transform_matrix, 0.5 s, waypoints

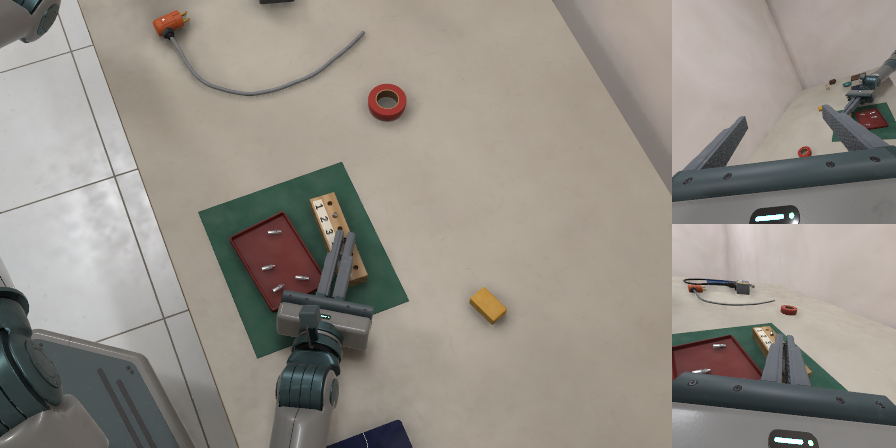R 577 -131 39, 66 73 -18, 74 -67 0, 5. L 656 295 321, 33 -94 -7, -91 -30 -29, 128. Camera 168 -772 1514, 25 40 -88, 86 -51 1
right matrix: 0.117 0.740 0.663 0.577 0.131 -0.673 0.728 -0.131 0.984 0.001 -0.176 0.039; gripper: 0.005
left matrix: -0.256 -0.908 0.332 0.656 -0.162 -0.298 -0.941 0.295 0.953 -0.294 -0.071 0.321; gripper: 0.128

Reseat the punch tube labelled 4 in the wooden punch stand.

right matrix: 0.117 0.739 0.663 0.577 0.130 -0.673 0.728 -0.131 0.985 0.001 -0.175 0.037; gripper: 0.016
left matrix: -0.256 -0.908 0.332 0.656 -0.162 -0.298 -0.941 0.295 0.953 -0.295 -0.071 0.320
